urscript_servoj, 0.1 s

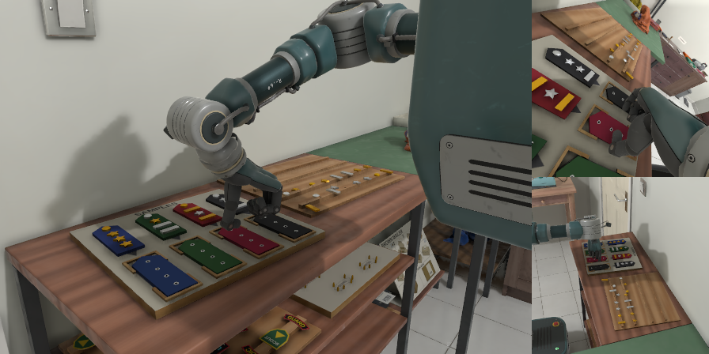R joints 94 9 -113 99 -92 105 -1, 451 -13 885, 3 0 -100, 1 -100 0, 26, tips 16 18 106, 16 76 108, 6 44 74, -10 40 66, -21 39 60. Torso joints 686. Base. Camera -37 399 1175, 70 -65 -30, -68 -73 -1
servoj([1.6395, 0.1648, -1.9682, 1.7244, -1.6113, 1.8290, -0.0195])
rq_move(185)
set_thumb([0.016, 0.018, 0.106])
set_index([0.016, 0.076, 0.108])
set_middle([0.006, 0.044, 0.074])
set_ring([-0.010, 0.040, 0.066])
set_little([-0.021, 0.039, 0.060])
set_torso([0.686])
set_base([0.000, 0.000, 0.0000])

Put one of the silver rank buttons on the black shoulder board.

servoj([1.6915, 0.2495, -2.0386, 1.7420, -1.6204, 1.7630, -0.1031])
rq_move(195)
set_thumb([0.016, 0.020, 0.106])
set_index([0.016, 0.074, 0.107])
set_middle([0.006, 0.043, 0.074])
set_little([-0.021, 0.039, 0.059])
set_base([0.000, 0.000, -0.0002])
